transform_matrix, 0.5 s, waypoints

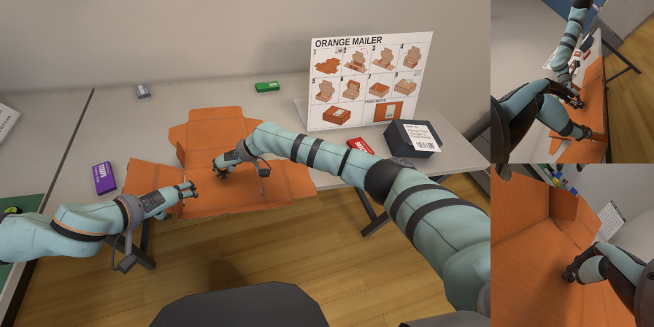R 494 -3 11, 2 17 -98, 10 98 18, 0, tips 11 51 96, 17 31 100, 4 34 100. L 358 95 117, 30 -20 -93, -48 81 -33, 62, tips 12 -2 104, 18 -77 105, 3 -76 106. Base. Head -8 49. Camera 108 -11 586, 59 -10 -80, -15 -99 1
right matrix: -0.995 0.101 0.019 0.494 0.103 0.979 0.174 -0.003 -0.001 0.176 -0.984 0.011; gripper: 0.000; thumb: 0.011 0.051 0.096; index: 0.017 0.031 0.100; middle: 0.004 0.034 0.100
left matrix: -0.822 -0.482 0.303 0.358 -0.549 0.812 -0.199 0.095 -0.150 -0.330 -0.932 0.117; gripper: 0.062; thumb: 0.012 -0.002 0.104; index: 0.018 -0.077 0.105; middle: 0.003 -0.076 0.106
base: 0.000 0.000 0.000
head: -0.148 0.847

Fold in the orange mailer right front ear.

right matrix: -0.995 0.100 0.018 0.493 0.102 0.980 0.173 -0.005 0.000 0.174 -0.985 0.000; thumb: 0.010 0.036 0.105; index: 0.021 0.042 0.104; middle: 0.002 0.041 0.105
left matrix: -0.627 -0.747 0.221 0.366 -0.777 0.620 -0.106 0.052 -0.057 -0.239 -0.969 0.116; gripper: 0.063; thumb: 0.012 -0.001 0.104
